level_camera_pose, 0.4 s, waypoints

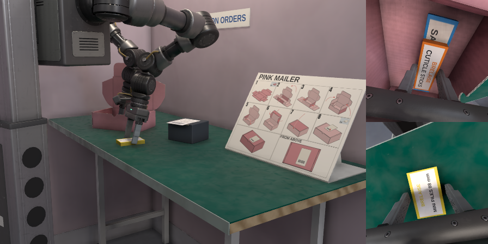R -195 319 1371, -23 97 -12, -46 0 89, 72. L -268 301 1657, -24 96 11, -40 0 -92, 39. Base. Camera 338, 0 18 98, 100 0 0
R451580593477597488454500589072 L433575664476596511460500408039 B500500500

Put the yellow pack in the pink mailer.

R451580593477597488455501589066 L433575664476596511460500408037
